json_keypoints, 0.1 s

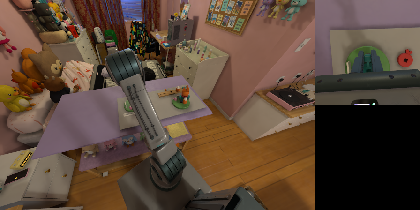R 658 -108 107, 34 -9 -93, -26 -97 0, 16. Camera -12 103 681, 55 -40 -73, -59 -81 0
{"arm": {"points": [617.2, -97.2, 219.5, 663.1, -91.1, 107.3, 653.7, -125.7, 107.3]}}

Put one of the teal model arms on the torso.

{"arm": {"points": [617.1, -97.2, 215.4, 661.1, -98.7, 103.3, 655.9, -118.0, 103.3]}}
